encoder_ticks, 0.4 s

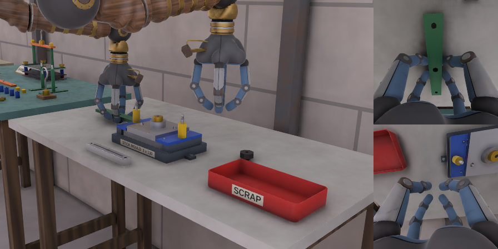R joints 20 14 -21 87 5 -99 -37, 642 -277 144, 1 0 -100, 79 62 1, 33, tips 0 -28 177, 25 0 176, 0 25 176, -24 0 176. L joints 10 17 -25 67 5 -83 58, 642 172 26, 0 3 -100, -71 -70 -2, 46, tips 0 33 178, 32 -4 178, 3 -32 177, -31 4 177. Torso joints 644. Camera -178 -999 392, 67 69 -27, 72 -69 2
2276,2208,1815,3033,2102,922,1624,33,0,-28,177,25,0,176,0,25,176,-24,0,176,2160,2242,1761,2807,2110,1107,2713,46,0,33,178,32,-4,178,3,-32,177,-31,4,177,644

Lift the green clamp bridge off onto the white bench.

2225,2129,1811,3128,2079,894,1836,40,0,-30,179,30,0,179,0,30,179,-30,0,179,2161,2241,1761,2808,2110,1107,2713,57,0,40,178,40,-3,178,1,-40,178,-39,2,177,644
